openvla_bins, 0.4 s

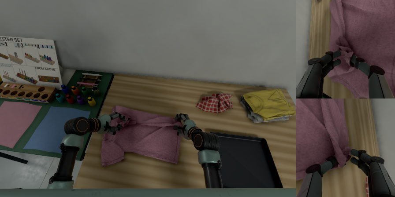R 159 125 743, -23 -15 96, 21 -97 -10, 24, tips 0 -21 145, 12 20 146, -12 20 147. L -141 126 730, 55 8 83, -23 97 6, 23, tips 0 21 146, 12 -19 147, -12 -19 147. Base. Head 0 54. Camera 1512, 0 -58 -81

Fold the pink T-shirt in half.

125 138 120 107 124 128 52 128 128 128 128 128 128 128 129 128 120 136 118 128 128 128 52 128 129 128 128 128 128 128 127 128 128 128 128 128 128
